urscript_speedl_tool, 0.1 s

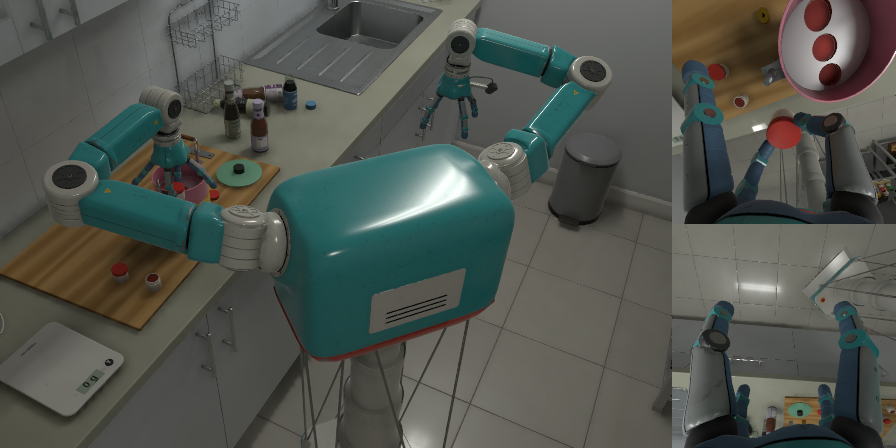R 300 868 1402, 0 100 0, -92 1 -38, 126, tips 0 -73 123, 72 0 123, 0 72 123, -72 0 123. L -347 935 1198, 0 100 0, 1 0 100, 34, tips 0 23 123, 92 0 113, 0 -24 123, -87 0 115. Base. Camera 1167, 1 66 75, 100 -2 0

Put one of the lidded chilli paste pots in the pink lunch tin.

speedl(in_tool([0.000, 0.000, 0.000, 0.00, 0.00, 0.00]), a=5) # right
rq_move(0) # right
set_thumb([0.000, 0.000, 0.000]) # right
set_index([0.000, 0.000, 0.000]) # right
set_middle([0.000, 0.000, 0.000]) # right
set_ring([0.000, 0.000, 0.000]) # right
speedl(in_tool([-0.002, 0.225, -0.092, 0.00, -0.03, 0.95]), a=5) # left
rq_move(217) # left
set_thumb([0.000, 0.000, 0.000]) # left
set_index([0.000, 0.000, 0.000]) # left
set_middle([0.000, 0.000, 0.000]) # left
set_ring([0.000, 0.000, 0.000]) # left
set_base([0.000, 0.000, 0.00])
